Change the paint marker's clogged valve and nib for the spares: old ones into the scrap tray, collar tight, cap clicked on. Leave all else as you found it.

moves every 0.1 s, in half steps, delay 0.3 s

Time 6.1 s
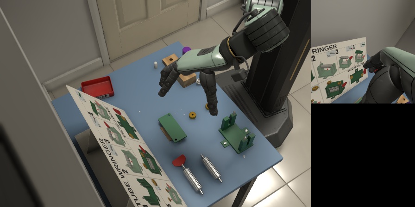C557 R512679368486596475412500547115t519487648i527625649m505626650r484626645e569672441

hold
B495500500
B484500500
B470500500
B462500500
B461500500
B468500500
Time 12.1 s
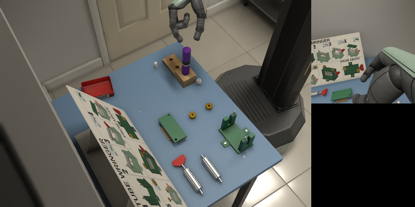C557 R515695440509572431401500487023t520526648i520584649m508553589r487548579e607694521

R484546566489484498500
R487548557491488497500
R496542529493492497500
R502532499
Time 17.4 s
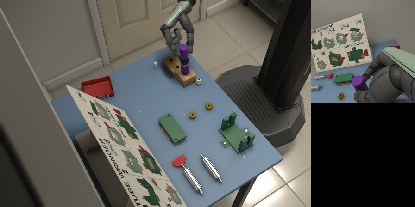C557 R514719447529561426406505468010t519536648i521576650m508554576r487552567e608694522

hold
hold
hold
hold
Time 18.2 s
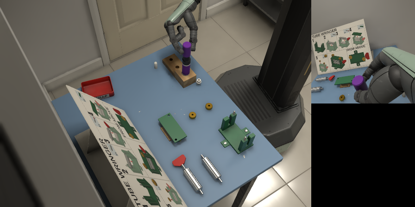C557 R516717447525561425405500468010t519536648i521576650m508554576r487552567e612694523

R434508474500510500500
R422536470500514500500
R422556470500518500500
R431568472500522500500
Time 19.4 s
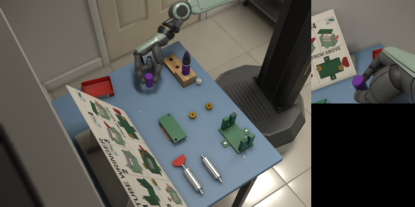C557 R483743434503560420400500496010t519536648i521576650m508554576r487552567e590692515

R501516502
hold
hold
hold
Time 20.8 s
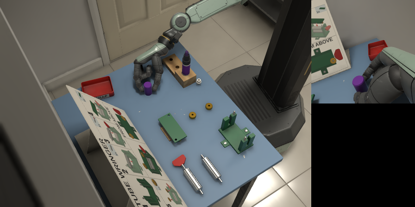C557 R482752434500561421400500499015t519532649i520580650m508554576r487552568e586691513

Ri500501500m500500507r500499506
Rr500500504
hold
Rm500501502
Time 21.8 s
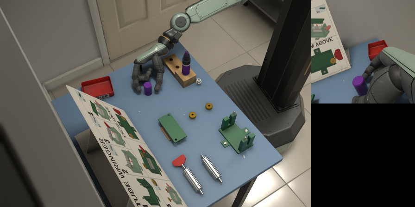C557 R482752434500561421400500499027t519524649i519588650m508553590r487549579e586691513

R532430551500482500500t500503500
R546426546499476498500t500508498i501491498m500500499r500500499
R551424540499472498500t500499500i500499500m499500500r500500501
R556426537499470498500t500501500i500498500r500500501
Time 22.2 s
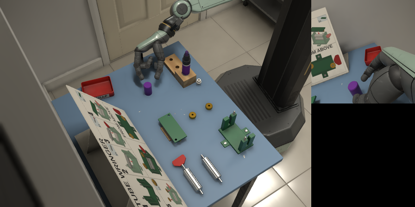C557 R485741444504561421400499495019t520530649i520582650m508553590r487549579e595693519

R559428535499470498500t501512497i502488497m500500498r500500498
R562430528499470498500t500499500i499501500m500499500r500499500
R563442518499474498500t500496501m500500501r500500501
R560458508499480498500
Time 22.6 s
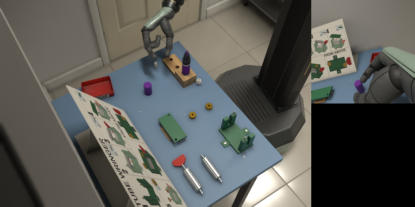C557 R497724454520561423403500475013t520533648i521578650m508553589r487549580e600694521

R545484492499488498500
R525506481499492498500
R509510484
hold
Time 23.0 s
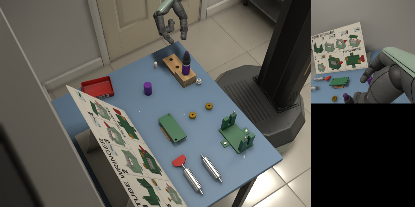C557 R510713458530561427408500461014t520533648i520579650m508553590r487549580e604694522

hold
hold
R505508489t500502500
R509516477t500503500i500498500
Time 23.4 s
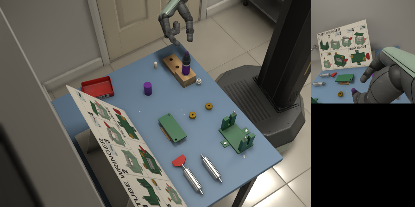C557 R513714455533561428409500458015t520532648i520579650m508553590r487549580e605694522

R511520473t501515497i502487497m500500497r500500497
R509522474t500502500i500499500m500499500r500500499
R508518480t500508498i501493498m500500499r500500499
R507512486t499494502i499506502m500500501r500500501
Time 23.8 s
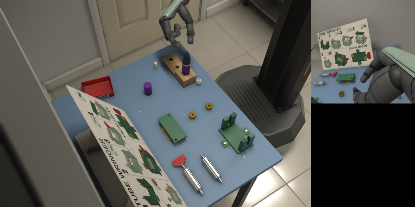C557 R514717452533561428409500458012t520534648i521578650m508553590r487549580e606694522

R504508492
Rm500500501
Rt500498500
hold
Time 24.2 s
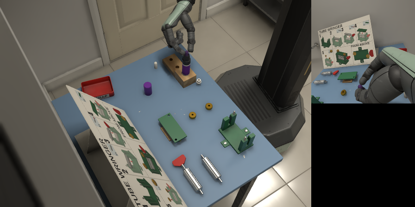C557 R516720448533561428409500458003t520541647i521572649m508553589r487549579e607694522

Rt500504500i500498500
Rt500506500i500495500
Ri500495500
Rt500505500i501494500
Rt500504500i501494500
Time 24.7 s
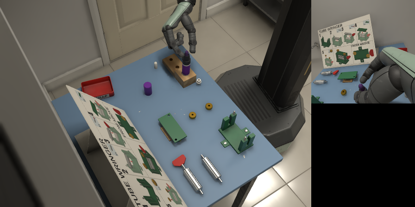C557 R516720448533561428409500458008t519537649i521576650m508553590r487549579e607694522

Rt500504500i501494500
Rt500502499i500497499
Rt501506497i501494497m500500498r500500498
Rt501510496i501491496m500500496r500500496
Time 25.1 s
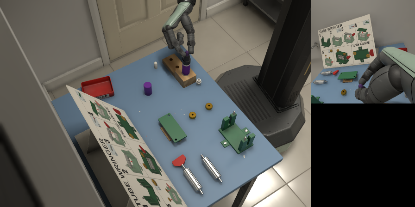C557 R516720448533561428409500458000t519542649i522570651m508553590r487549579e607694522

Rt501510497
Rm500500496r500500497
Rm500500496r500500497
Rm500500496r500500497
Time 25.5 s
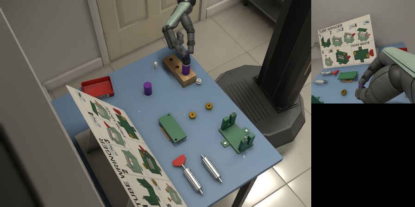C557 R516720448533561428409500458000t519543648i522569650m508553587r487549576e607694522

Rm500500496r500501497
Rm500500496r500501497
R500496500
R500480500m500500497r500501497
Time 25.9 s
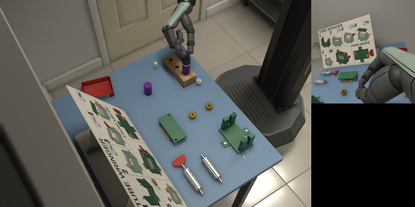C557 R516720448533561428409500458000t519543648i522569650m508553582r487549573e607694522

R496466501500502500500
R472468502501508502500m500501497r500501498
R447482504503514501500
R426504501503522501500
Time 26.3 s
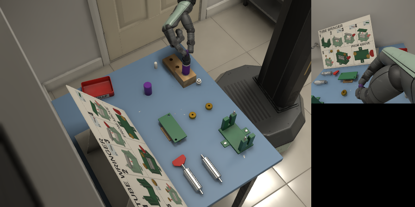C557 R516718448533561428409500458000t519543648i522569650m508553578r487550570e607694522

R416522496504528502500
R416528494507530503500
R421530493507534503500
R421530490507536503500
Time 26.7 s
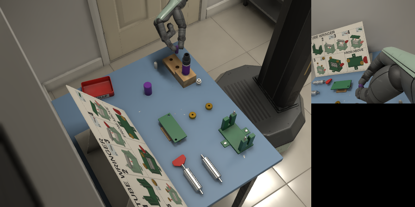C557 R503716448523562425404500471000t519543648i522569650m508554575r487551568e600694521

R423530489506538501500
R423528486507538500500
R422530485508538502500
R424532484508538502500
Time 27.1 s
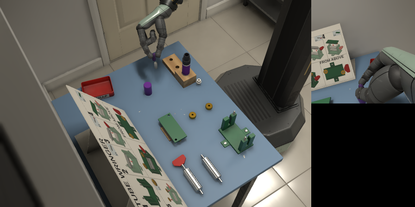C557 R486722446507565425400501492000t519543648i522569650m508554575r487551568e595693518

R424532484507538500500
R422532480507538500500
R422532480507534500500
R429532480506528498500
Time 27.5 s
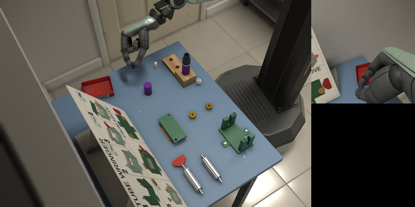C557 R468729443487569429402501519000t519543648i522569650m508554575r487551568e586691513

R436530483504526499500
R446532483504522499500
R459536489504516499500
R470540491503510501500
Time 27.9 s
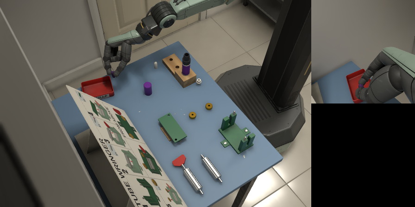C557 R450736439471572437409501542000t519543648i522569650m508554575r487551568e572685503

R484538494502506499500
R494534499
R500524500
hold
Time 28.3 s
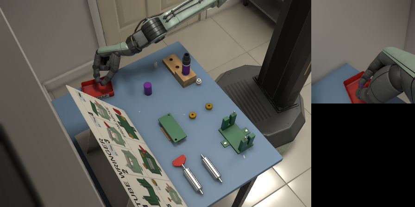C557 R440744436464573442415500553000t519543648i522569650m508554575r487551568e559676495

hold
Rt502508498r500501500
Rt501504499i501496499
Rt499500500i500501500r500499500
